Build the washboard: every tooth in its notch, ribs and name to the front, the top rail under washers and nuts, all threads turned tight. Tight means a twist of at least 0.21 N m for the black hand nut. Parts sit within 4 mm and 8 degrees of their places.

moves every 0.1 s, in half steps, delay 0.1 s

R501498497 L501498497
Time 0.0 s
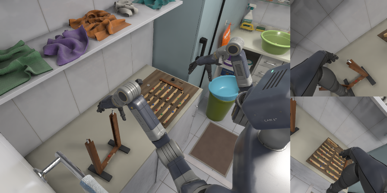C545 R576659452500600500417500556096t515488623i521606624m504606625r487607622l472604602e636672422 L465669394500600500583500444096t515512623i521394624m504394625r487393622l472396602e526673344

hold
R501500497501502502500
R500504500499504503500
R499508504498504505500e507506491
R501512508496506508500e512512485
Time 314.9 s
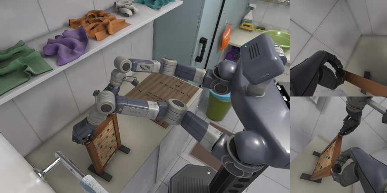C545 R460678407500600500429500430022t515528624i524565625m506566624r490540560l479540555e534657468 L437678365501600500597499524020t516470624i524436625m506434625r490460560l479460554e534655384

R501498497500596500500m500492497r500501498l500501498e502462499 L501498497501596502500t500487496m500508497r500499497l500500498
R501498497500600500500t502518494i498490497m500491497r500501498l500501498 L501500497501598502500t499488496i499506498m500507497l500499498
R501498497500600500500 L501498497500600500500m500506498
R500498500500596500500t502517495r499501499l500501498e475466439 L501498497500596500500i499505499r499499499l500499499e446468417
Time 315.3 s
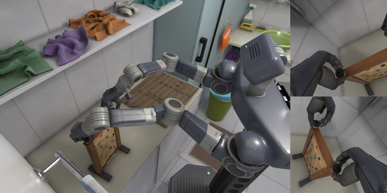C545 R461678407500600500400500496021t515529624i524565625m507566625r490541557l478541553e535649469 L437678365500600500589500454021t516472624i524437625m506434625r491459557l479460552e529649378

R500498500501564502500 L501498497501562502500t499485496i499505499m500506498l500499499
Ri499492498m499492498r500501499 L502496499501524502500t499484496i499506499m500507498r499499499
Li499507498r500499499
Rt503516495m499493497r500502499 L503498501t498485496l500499500
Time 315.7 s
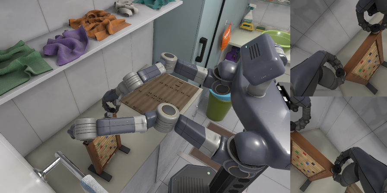C545 R460678407499600501406499533021t514528624i524564625m506565625r490542556l478542551e532645460 L437678365500600501565501424021t516471624i524437625m506434625r490458556l478459551e522644367

Rt502512497i499494499m500494498r500501500 Lt499489497i499505499m500505498
R503498501499494498500t501505499i499498499m500498499 L502498499498492501500t500496499i500501500m500502499
R503498501499482498500t500499500i500501500m500501500r500499500 L502500499498482501500t500501500i500499500m500499500l500501500
R503500501498452501500t499498500i500502500m500502500r500499500 L502500499499452498500t500501500i500498500m500498500
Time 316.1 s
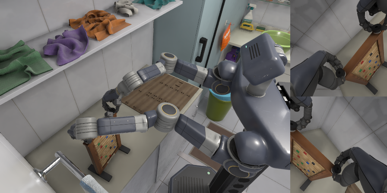C545 R460678407500600501404500529023t515527624i524565625m506565625r490543556l478542551e532645461 L437678365500600500568501427022t516473624i524437625m507434625r490457556l478458551e522645368

R503500501498420501500t499498500i500503500m500504500e518528549 L502500499499418498500t500502500i500496500m500496500
R503500503500404500500t499497500i500505500m500505500 L503500501497402499500t500503500i500496500m500496500
R503498501500400500500 L503500503498402501500t500504500i499495500r500501502l501500501e539536549
R502498499498402501500r500499502l500499501 L504500501498402501500m500498500r500502506l501502505
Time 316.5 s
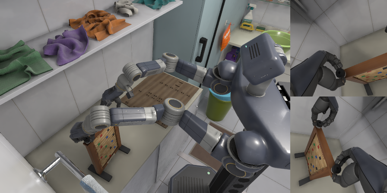C545 R460678407501600501405501470031t514524624i524569625m506570625r490542556l478542551e535650469 L437678365501600500598499478030t516476624i524432625m507430625r490457556l478459551e530650379

R501498497498402501500r500499504l500499504e491526486 L503500497500402500500r500501505l501501504
R501498496500400500500t501499500r500499503l500499503 L501498497500406500500i500499500r500501503l500501503
R501500497501404502500i500501500r500499506l501499505 L501500497498414501500r500500502l500500502
R503502497501438502500l501499504 L502502495498446501500t499500500r500500502
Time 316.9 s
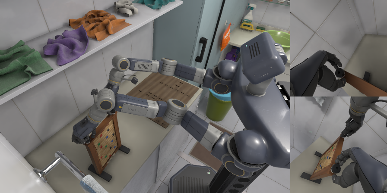C545 R460678407501600500450500413033t514522624i524571625m506571625r490541560l478540554e534656467 L437678365500600500588500548034t516478624i523429626m507429625r490459561l478460555e534655384

R503498497501476502500r500500504l500500503 L502498495500480500500r500500502
Rr500500502l500500502 Lr500500502l500500502
Rr500500502 Lr500500502
Lr500500502
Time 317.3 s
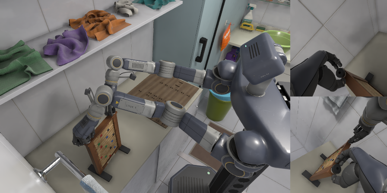C545 R460678407500600500468500405034t515522624i524571625m506571625r490540565l478540558e531655461 L437678365500600500579500562035t515478624i524429626m507429625r490459564l478461558e532656382

Rl500500501 Ll501500501
Rt500505500i499495500m500496500l501499501 Lt500494500i500506500m500505500r500501501l501500501
L502500499
Rt500505500i500495500m500495500 Li500506500m500505500r500500501
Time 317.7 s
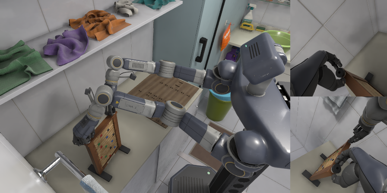C545 R460678407500600500467500405030t515524624i524569625m506569625r490540566l479539559e531655461 L437678365500600500579500561029t515476625i524432626m507431625r490460566l479461559e532656381

Rt500504500i500496500m500496500 Lt500499500i500502500m500501500
Rt500505499i500498499m500499499 Lt501492498i500504499m500504499r500500499
Rt501509498i499496499m500497499r500500497l500500498 Lt501485496i499507498m499507497r500500497l500500497
Rt501513496i499494498m500496498 Lt501488497i499506498
Rm500495498r500500497l501500497 Lt501488497i499507498m499507498r500500497l501500497
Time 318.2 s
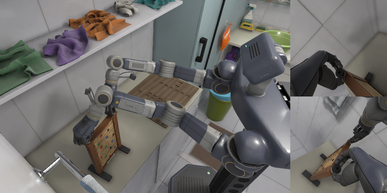C545 R460678407500600500467500405024t515528624i524567625m506566625r490540565l479539559e531655461 L437678365500600500579500561022t515472624i524436625m507434625r490460565l479461559e532656381

Rt501514496i499492498m500493498r500500497 Lm500507498r500500497l501499498
R504498499500502500500i499491498l501501497 Lr500500497l501499498
Rr500500497 Li499506499r500500497l500500498
R504498499500502500500t501514496r500500497l500500498 Lt501489497m500506498r500500497l500500498
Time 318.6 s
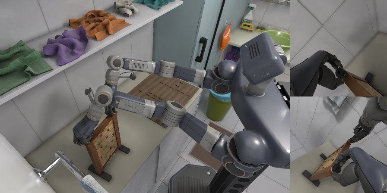C545 R460678407500600500467500406022t515529624i524566625m506566625r491540561l480539556e531655462 L437678365500600500579500561021t515472624i524436625m506434625r490460561l479460555e532656382

R504498499500504500500t501515496m500493498l500500498 Li499505498l500500498
R504498499500508500500r499501498l500500498 Lt501490497i499505498r500499498l500499498
R504498499500526500500r499501498 L504498499500520500500m500505498
R502498499502562499500e519500540 L504498499502560499500r499499498l500499499e515498512
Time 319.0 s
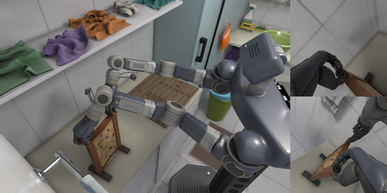C545 R460678407500600500463500407022t515528624i524565625m507566625r491540559l479540553e532656462 L437678365500600500579500561021t515472624i524436625m506434625r491460558l479460552e532656382

R502498499500590500500t502515496i499493498r500501499l500501499 L504498499503588501500t500488497m500506498r499499499l500499499
R504498499501596502500 L504498499501596502500t500486496i499507498m500507497
R502498499500596500500 L502498499498596501500t500485496i499508498m500508497r500498499e482464479
R502500499500598500500t503514496i498493498r500501499l500501499e495456487 L502498499500598500500
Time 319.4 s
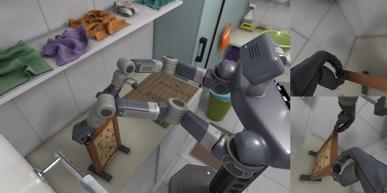C545 R460678407500600501418500442022t514528624i524565625m507566625r490541557l479540552e536654471 L437678365501600501600499509021t515471624i523436625m506434625r490459557l478458551e534654383

R501498497500600500500 L501498497501600502500
R501498497498600501500 L501498497501600502500
R502498499498586501500t502514496m499494497r499502499e479470444 L502496499501584502500t500486496i499506498m499506498
R500498500500548500500 L502496499501546502500i499505498
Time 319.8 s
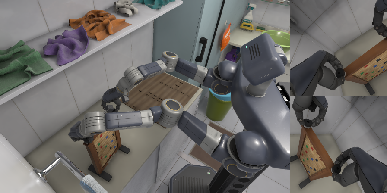C545 R461678407500600501400500503022t515528624i524565625m507565625r490542556l478541551e533646465 L437678365501600500585500447021t515472624i523437625m507435625r490457556l478458551e525646372

Lt499487497i499505499
Rt503516496 Lm500505498
hold
R502498499500496500500t502510498i499496499m500496499 L502498499500498500500t499492498i500503499m500503499
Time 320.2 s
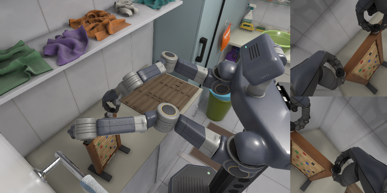C545 R460678407500600500406500533022t515528624i523565625m506565625r490543556l478542551e532643460 L437678365500600500565500424021t515472624i523436625m506435625r490457556l478458551e522644367

R502498499500490500500t500502500i500499500m500499500 L502500499500490500500t500499500i500500499m500501500
R502500499500472500500t500499500i500501500m500501500 L502500499500470500500t500501500i500499500m500499500
R502500499500438500500t500498500i500503500m500503500 L502500499497438499500t500502500i500497500m500497500e534514552
R503500501499412498500t500497499i500504500m500504500 L503502501497412499500t501503499i500496500m500496499
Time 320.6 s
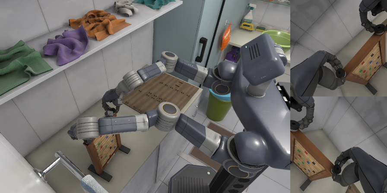C545 R460678407500600501403500523024t515526625i523565625m506565625r490543556l478542551e533644463 L437678365500600501573501432024t515474625i524436625m506434625r490457556l478458551e524645370

R503500503497402499500i500504500m500504500 L503500501498402501500t501504500i500495500m500496500r500501501l500501501
R503498501498400501500t499498500r500499502l500499501e508544523 L503498501500402500500t500503500i500495500r500500503l500500503e534538541
R502498499498402501500t500499500i500502500m500502500r500498504l500499503 L504498499500402500500i500497500r500501504l500501503
R501498497500402500500r501497505 L503500497500402500500m500499500r500502507l501502506
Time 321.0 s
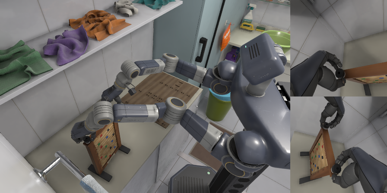C545 R460678407501600500411501455032t515523624i523570625m506570625r490543556l478541551e536652471 L437678365500600500600500495033t516477624i524430625m506430625r490458557l478459552e533652382

R503500497501400502500r500499506l501499505e475508454 L501500497500402500500l500501503e488514490
R503500497499414503500 L501500496500416500500r500501505l500500503
R503500497499454503500r500500504l500500503 L502500495498454501500r500500502l500500502
Rl500500502 L503500497500486500500r500500502
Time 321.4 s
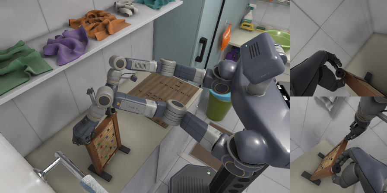C545 R460678407500600500462500408033t515523624i523571625m506571625r490541563l479540556e532655463 L437678365500600500580500560034t515478624i524429625m506429625r490460564l478460557e532655382

R506498498502498499500r500500502l500500502
R504498501
R502498499r500500501 Ll501501501
Rl501499501
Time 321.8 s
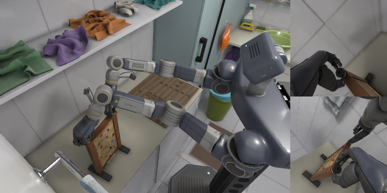C545 R461678407500600500467500405033t515523624i523571625m506571625r490541565l478540559e531655461 L437678365500600500576500565034t515478624i524429625m506429625r490460566l478460559e531655381

hold
hold
L506498498
hold
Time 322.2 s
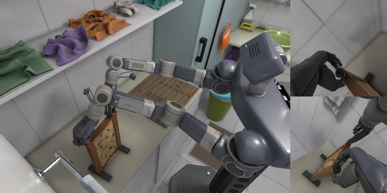C545 R460678407501600500467500406033t515523624i523571625m506571625r490540566l479539560e531655461 L437678365500600500576500565034t515478624i524429625m506429625r490460566l479461560e531655381

hold
hold
Rt500501500i500498500m500498500 Lt500497500i500502500m500502500
Rt500504500i500495500m500496500 Lt500495500i500504500m500505500
Li500504500
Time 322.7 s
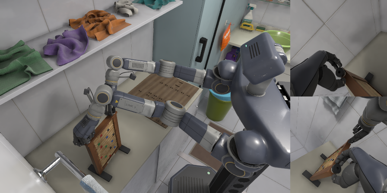C545 R460678407500600500467500406032t515523624i523570625m506570625r490540566l479539560e531655461 L437678365500600500576500565032t515477624i524430625m506430625r490460566l479461560e532655381

Ri500495500m500496500 Lt500495500i500505500m500505500
Rt500503500i501500500m500496500 Lt500499500i500501500m500501500
Ri500501500 Lt500493498i500502499m500503498r500500499l500500499
Rt500504499i500497499m500499499 Lt501486496i499505498m500506497r500500497l500500497
Rt501510497i499493498m500496498r500500497l500500498 Lt501481494i499508498m500509497l501500497
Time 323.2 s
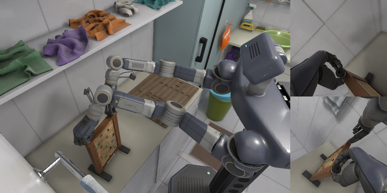C545 R460678407500600500467500406025t515527624i524567625m506566625r490540566l479539560e531655461 L437678365500600500576500565023t516472624i524434625m506433625r490460566l479461559e532655381

Rt501510497l501500497 Lt501483495r500500497
Rt501512497i499493498m500494498r500500497 Lt501483495i499508498m500510497r500500497l501499497
R504498499501502502500r500500497l501500497 Li499509498r500500497
R504498499501504502500t501512497m500494498r500500497 L502498499500502500500t501482495i499508498r500500497l500500498
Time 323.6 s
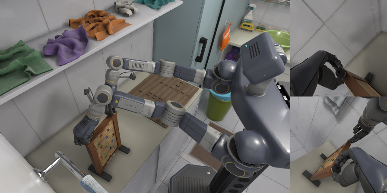C545 R460678407500600500467500406022t515528624i524566625m506566625r490540563l479539557e531655461 L437678365500600500576500565021t516471624i524435625m507434625r490460562l479461555e532655381

R504498499500504500500t501513497i499493499m500493498r500500497l500500498 L504498499500504500500r500500497l500500498
R504498499500504500500r500500497l500500498 L504498499500506500500t501483495i499507498m499509497l500500498
R502498499500510500500i499492498l500500498 L502498499500510500500t500485495i499506498m499508497r500499497l500499498
R502500499500540500500t501514496m500493497r500501497l500501498 L502498499500540500500t500486496
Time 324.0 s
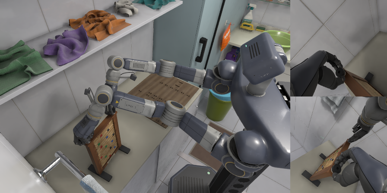C545 R460678407500600500463500407022t515528624i524565625m506565625r490540559l479539554e532655462 L437678365501600500578500562021t516471624i524435625m506434625r491460559l479460553e532656382

R502500499500576500500e522498547 L504498499501576502500t500487496m500507497l500499499e514490516
R504498501500594500500 L504498499501594502500i499505499m500507498r499499499l500499499
R504498501500596500500t502514496i498494498r499501499l500501499 L504498499500596500500
R502500499500598500500t503515496i498492498m500492497 L501498497500598500500
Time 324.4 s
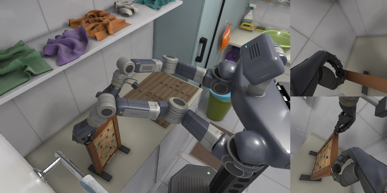C545 R460678407500600500419500441022t514529624i525565625m506566625r490541557l479540552e536654470 L437678365500600500599500511021t516471624i524435625m506434625r490459557l479459551e535654384

R502500499500600500500t503516496i498491498m499491497r499501499l500501499e492456477 L501498497500600500500t500486496i499506498m500508497r500498499l500499500e461460452
R501498497500600500500t502517495r500501499l500501499 L502498499501600502500
R499498498500598500500r500502499 L502498499501598502500
R500498500501570502500t502516495m500492497 L502496499501570502500
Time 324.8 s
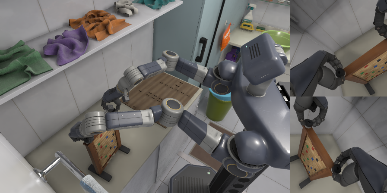C545 R461678407500600500401500511021t515528624i524565625m505565625r490542556l478541551e534646467 L437678365500600500580500441021t516471624i523436625m506435625r490457556l478458551e527646375

R502498499501530502500t502515496i499493498m500493498e494486477 L502498499500530500500
Rt503514496i499494498m500494497
hold
Rt503513497m500494498
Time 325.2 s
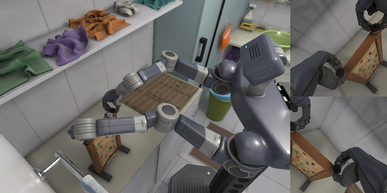C545 R460678407499600501406499533022t514528624i524564625m506565625r490543556l478542551e532642461 L437678365500600500565500424021t516471624i523435625m506435625r490457556l478458551e522644367

Rt502512497i499495498m500495498 Lt499486496m500506498
R503498501500496500500t501505499i499498500m500498500 L503498501501494502500t500494498i500502499m500503499
R503498501500486500500t500499500i500501500m500501500 L503498501501486502500t500501500i500499500m500499500
R503500501499458498500t500498500i500502500m500502500 L503498501500458500500t500502500i500498500m500498500e521504535
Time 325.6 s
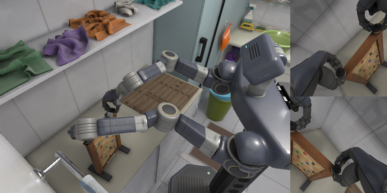C545 R460678407500600501405499530023t515527624i524565625m506565625r490543556l478542551e532642461 L437678365500600501567501426022t516472624i524435625m506435625r490457556l478458551e522644368

R503500501499426498500t500498500i500503500m500503500 L503498501499424498500t500502500i500497500m500497500
R503500503498406501500t500497500i500504500m500504500 L505498502497406499500t501503500i500496500m500496500
R503498503498400501500e513542536 L504500501498402501500e541534553
R502498499500402500500i500503500m500502500r500499502l500499501 L502500499498404501500t500503500r500502502l500501502
